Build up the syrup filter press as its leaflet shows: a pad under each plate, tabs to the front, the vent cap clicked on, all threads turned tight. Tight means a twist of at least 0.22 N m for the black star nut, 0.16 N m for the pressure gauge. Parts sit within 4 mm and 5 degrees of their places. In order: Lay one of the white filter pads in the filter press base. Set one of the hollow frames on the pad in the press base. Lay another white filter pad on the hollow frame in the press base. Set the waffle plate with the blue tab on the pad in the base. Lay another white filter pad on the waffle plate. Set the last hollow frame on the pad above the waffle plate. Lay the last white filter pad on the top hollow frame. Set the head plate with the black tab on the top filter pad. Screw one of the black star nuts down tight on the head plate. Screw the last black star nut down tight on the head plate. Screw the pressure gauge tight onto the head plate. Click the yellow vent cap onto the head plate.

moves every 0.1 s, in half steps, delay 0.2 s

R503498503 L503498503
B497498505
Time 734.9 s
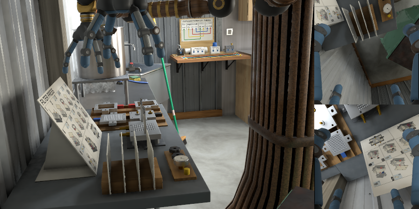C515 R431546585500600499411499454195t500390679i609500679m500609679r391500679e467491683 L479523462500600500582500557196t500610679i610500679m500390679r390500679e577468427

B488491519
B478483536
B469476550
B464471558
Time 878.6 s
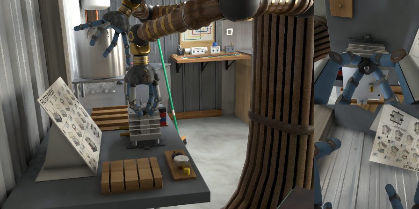C515 R435529612441577476487461409150t500415679i646500657m500585679r354500657e486494731 L484585553501600500448500415031t500525677i525494678m496474677r474504678e558491483

hold
hold
L504500499501504501500i468510479m504528483r530493481
L504500499501514501500t499476486i464509476m504532480r534493478
L504498499499524501500t499475485i463510475m504533479r534493477
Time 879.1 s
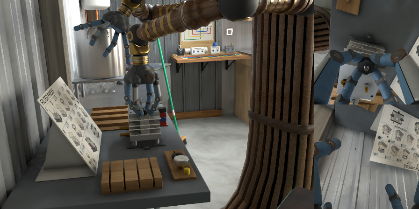C515 R435529612441577476487461409150t500415679i646500657m500585679r354500657e486494731 L483585553501600500462500408031t500525677i526500678m501474677r475501677e557491484

L504498499499528501500t499475485r535492476
L504500499501530501500t499475485i463512474m506533479
L503500500501530501500
L503498500500530500500t499475485i463515474m509533479r536488476e497498503
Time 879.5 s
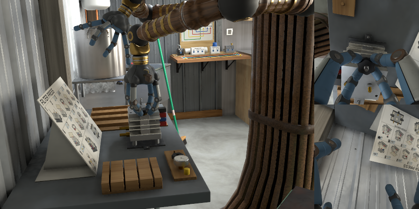C515 R435529612441577476487461409150t500415679i646500657m500585679r354500657e486494731 L483585553501600499450500413031t500525677i525497678m498474677r475502677e558491484

L503498500500524500500
L503500500500518500500t499475485i464516475m512533479r536484475
L503500500500514500500
L503500500500514500500t499476485i465517475r536482475
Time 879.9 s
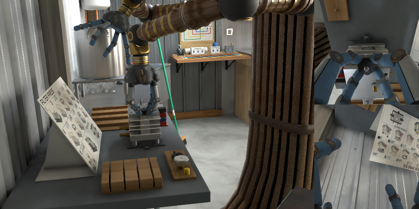C515 R435529612441577476487461409150t500415679i646500657m500585679r354500657e486493731 L483585553501600500436500424031t500524677i524497678m496474677r474506678e558491484

L503498500500500500500
Lt499476485i465519475m514533479r536479475
hold
hold
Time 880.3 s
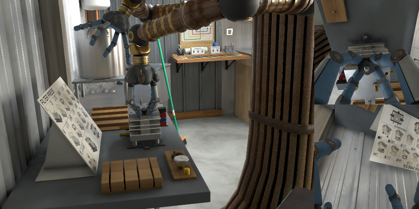C515 R435529612441577476487461409150t500415679i646500657m500585679r354500657e486494731 L483585553501600500434500425031t500524677i524497678m497474677r474506678e558491484

Lt499476485i464519474m513533478r536478474
Lt499477486i464516475m510533479r536480475
L504498499500500500500t499488494i481507490m504516492r519489490
L504498499500492500500t500501500i500499500m499500500r501500500
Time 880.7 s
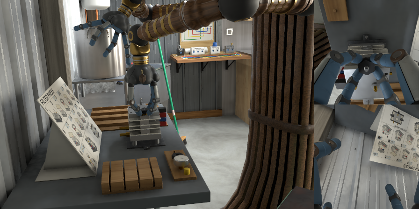C515 R435529612441577476487461409150t500415679i646500657m500585679r354500657e486494731 L483585553501600499435500424031t500524677i525498678m498474677r475505678e558491484

L503498500500490500500i501499500m500499500r499500500
Lt500501500i501500500m500499500r498501500
L503500497t500501499i501500499m500498499r497501499
Lt500503499i502500499m500497500r496501500
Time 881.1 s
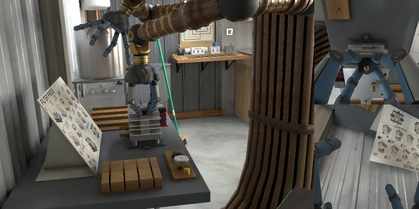C515 R435529612441577476487461409150t500415679i646500657m500585679r354500657e486493731 L483585553501600499440500420035t500527678i527498679m498472678r474504678e558491484

Lt500508500i508501500m501492500r492499501
Lt500507501m502492501r490497502
Lm502491501r490495502
Lt500502501i503501501m501496501r491495502
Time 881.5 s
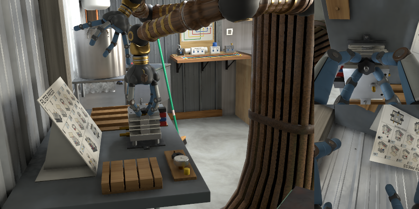C515 R435529612441577476487461409150t500415679i646500657m500585679r354500657e486493731 L483585553501600499440500420041t500530677i529498678m498469677r471504677e558492484

L503486500t500502501i502501501m501497501r492496502
L503466500m501498501e497480500
L508450491500490500500m500501500r500500501e506472494
L520444477501474501500i501500500r503501500e524468478
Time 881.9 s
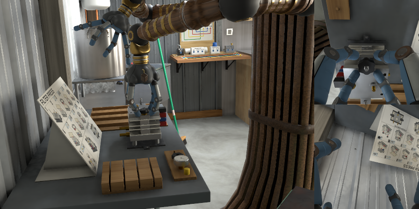C515 R435529612441577476487461409150t500415679i646500657m500585679r354500657e486494731 L483584553501600499440500420054t500535679i536500679m500462678r461499679e558491483

L531456463500460503500m500502500r504501499
L536478454500450503500r503501499
L538492450500448503500
L540504447500448503500e543500467
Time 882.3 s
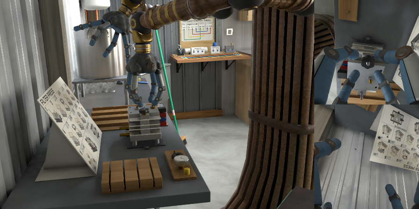C515 R435529612441577476487461409150t500415679i646500657m500585679r354500657e486494731 L487574548499600499456499410054t500536679i537500679m500463679r461499679e563484479

L542512443500446500500e546502467
L547520437500446500500e555506464
L552532433500446500500e556518465
L553542429501446499500e558524467
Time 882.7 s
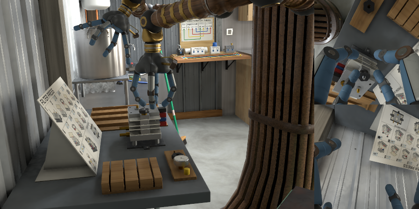C515 R435529612441577476487461409150t500415679i646500657m500585679r354500657e486493731 L495574536498600499496498400053t500536679i537500679m500463679r463500679e574483470

L546548433503448497500e553530471
L539548443501448499500e544530478
Re496504493 L532544453501446499500e538532484
L528540460501446499500e532528487
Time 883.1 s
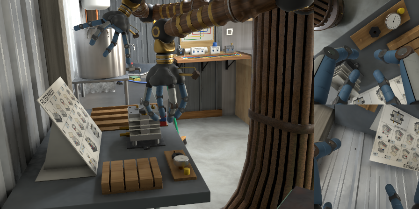C515 R436529612441577476487461409150t500415679i646500657m500585679r354500657e486493732 L505583521499600499537499407053t500536679i537500679m500463679r463500679e588487462

L524548467501452499500
L519560474500458500500
L513558484500472500500
L506548494500490500500
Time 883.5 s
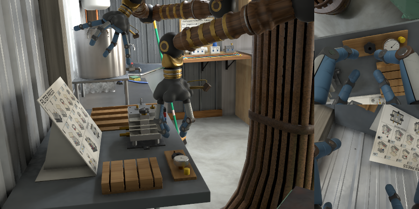C515 R436529612441577476487461409150t500415679i646500657m500585679r354500657e486494731 L511594512500600500571500429053t500536679i537500679m500463679r463500679e597494459

L503530500
L501510501499500501500
hold
hold
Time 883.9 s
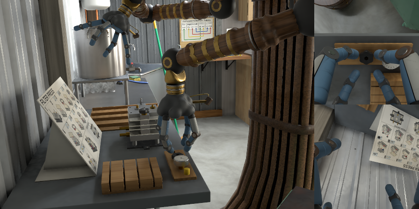C515 R436529612441577476487461409150t500415679i646500657m500585679r354500657e486494731 L513604510501600501579500439053t500536679i537500679m500463679r463500679e598502459

L503500500
L503510500e494506503
L503522500e493512504
L501528501e492518506
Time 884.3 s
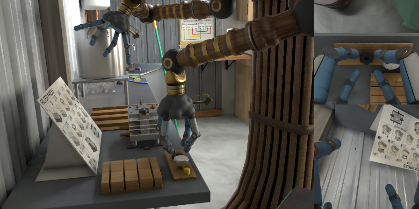C515 R436529612441577476487461409150t500415679i646500657m500585679r354500657e486494731 L513605510500600500579500439053t500536679i537500679m500463679r463500679e598502459

L501528501e492518506
L501524501
L503520500
L503512500
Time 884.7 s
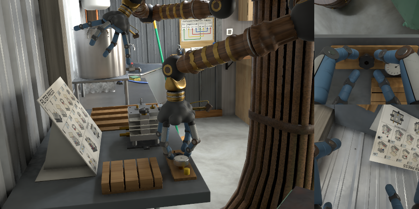C515 R435529612441577476487461409150t500415679i646500657m500585679r354500657e486494731 L513611510500600500579500439053t500536679i537500679m500463679r463500679e597505460

hold
hold
L503498500t500497500i496500500m500503500r503500500
Lt500491500i491500500m500508500r508500500
Lt500494500i495500500m500505500r506500500
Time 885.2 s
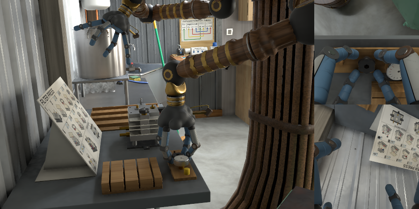C515 R436529612441577476487461409150t500415679i646500657m500585679r354500657e486494731 L513614510500600500579500439053t500536679i537500679m500463679r463500679e597507460

Lt500495498i492500497m500507497r507500497
Lt500498500i497500500m500502500r502500500
Lt500496500i495500500m500504500r504500500
Lm500502502
Lm500504500r504500500
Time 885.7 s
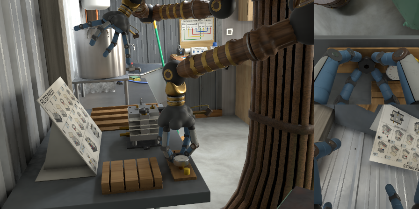C515 R436529612441577476487461409150t500415679i646500657m500585679r354500657e486494731 L513614510500600500579500439038t500528678i528500678m500471677r471500677e597507460

Lt500496498i493500497m500507497r506500497
Lt500490495i485500492m500514492r514500493
Lt500487493i481500489m500518490r518500490
L503498500i482500490r517500491
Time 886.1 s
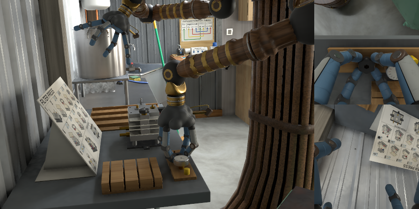C515 R436529612441577476487461409150t500415679i646500657m500585679r354500657e486494731 L513613510500600500579500439034t500526679i526500679m500473679r473500678e597507460

L503494500t500487493i481500490m500518490r518500490
L503482500t500487493m500519490r519500490
L503474500
L503472500
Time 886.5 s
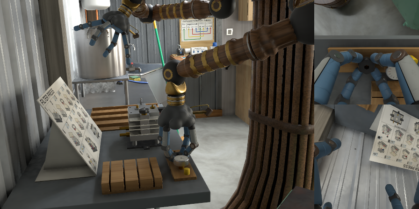C515 R435529612441577476487461409150t500415679i646500657m500585679r354500657e486494731 L513613510500600500579500439032t500525678i525500678m500474678r474500678e597506460

L501476501
L500486500
hold
L503498500
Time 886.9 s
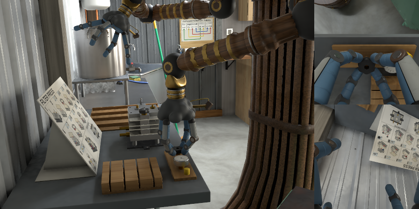C515 R436529612441577476487461409150t500415679i646500657m500585679r354500657e486494731 L513607510500600500579500439032t500525678i525500678m500474678r474500678e598504459

hold
R503498503 L501494501500498500500
R503498520501502501500 L499478507500492500500e490486502
R503500540504504501500 L497458514499484501500
R504514562507506501500 L495444528499468501500
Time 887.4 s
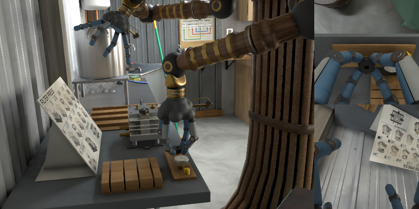C515 R435529612441577476487461409150t500415679i646500657m500585679r354500657e486494732 L513607510500600500580500439032t500525678i525500678m500474678r474500678e598503459

R504530579508508500500 L491442538497454503500
R504542588510510501500e539510549 L488446544496448501500e465484513
R503548589513510501500e537506545 L485450547497444500500e456484519
R501550585517514500500e529504531 L482454547497444500500e455490518
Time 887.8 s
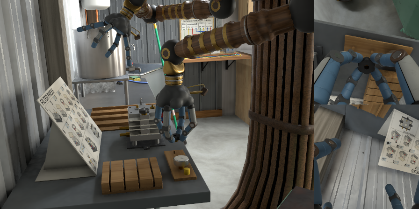C515 R436533625440578482483466408150t500415679i646500657m500585679r354500657e492495740 L511596515499600499592501460032t500525678i525500678m500474678r474500678e595499460

R502552583520516500500e520502522 L485458547499444501500e458492520
R505556581516514501500e529510528 L485460547499444501500e456492522
R512558579510508501500e544524540 L484460548500446500500e458494523
R517560580504502501500e564530552 L482458553503446500500e454496525
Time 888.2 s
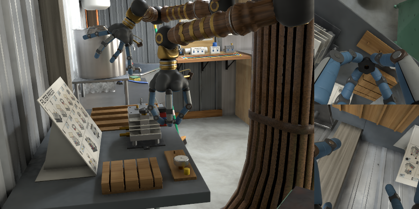C515 R435545645438578497475476406149t500415679i646500657m500585679r354500657e501496749 L507586526499600496600501502032t500525678i525500678m500474678r474500678e587495463

R515562579500498503500e578534557 L481458557503444500500e454496525
R514564566497498503500e576540549 L480462561504444501500e454500527
R511562549496498501500e561536535 L475468563506444500500e455502532
R507552524e536534515 L471474567506444500500e448504536
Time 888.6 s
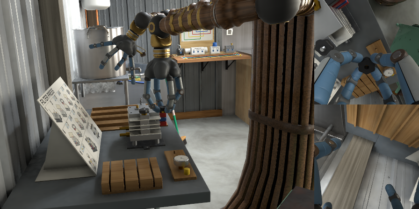C515 R437559663437577502473480406149t500415679i646500657m500585679r354500657e516503761 L502577538501600497590500544032t500525678i525500678m500474678r474500678e577494469

R504538507 L468478573506446500500e445504542
R503520500 L467482577504446501500e444506546
L466484578501444501500e441502552
L468486581501444501500e440502559
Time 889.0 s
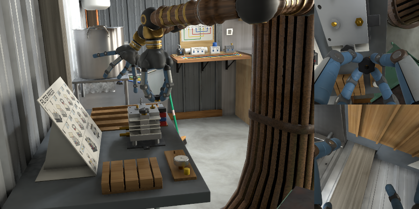C515 R439571670436577499474477406149t500415679i646500657m500585679r354500657e526510766 L496571554502600501563498578032t500525678i525500678m500474678r474500678e566494477

L467490582500444503500e440500562
R504498499 L466496584499444501500e441500566
L466502581499446501500e442510574
L467508577499450501500e449510573
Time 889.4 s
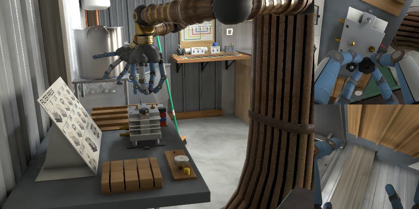C515 R439572671436577500474478406149t500415679i646500657m500585679r354500657e526510766 L487568572501600502524498597032t500525678i525500678m500474678r474500678e552493489

L474524567499456501500e458512563
L486534540499474501500
L497536514500490503500
L501520499
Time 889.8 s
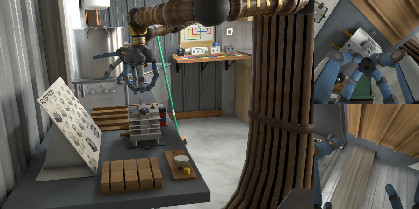C515 R439572670436577500474478406149t500415679i646500657m500585679r354500657e525510766 L479571589501600500485500599032t500525678i525500678m500474678r474500678e541495505

hold
L504498499
hold
hold
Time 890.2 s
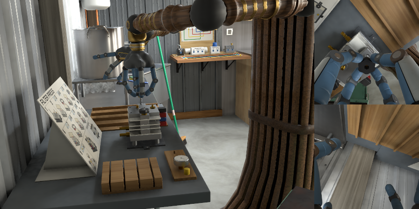C515 R439572670436577500474478406149t500415679i646500657m500585679r354500657e525511766 L478576591500600500481500598032t500525678i525500678m500474678r474500678e540498506

hold
L501500499
L501502499
L503504500500508500500
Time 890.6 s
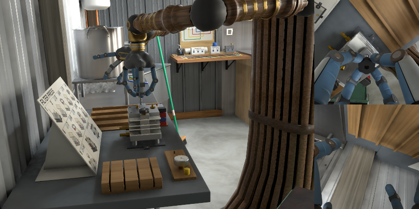C515 R439572671436577500474478406149t500415679i646500657m500585679r354500657e525511766 L479576591500600500481500598032t500525678i525500678m500474678r474500678e540498506

L503504500500524500500
L503504500500536500500
L503506500500538500500e496498507
L504506499
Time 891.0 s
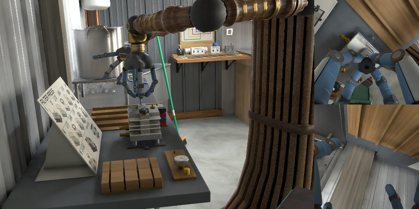C515 R439572670436577500474478406149t500415679i646500657m500585679r354500657e525511766 L478577591500600500490500599032t500525678i525500678m500474678r474500678e540499507

L504506499500488500500
L503510500500468500500
L503510500500462500500
L503508500500470500500
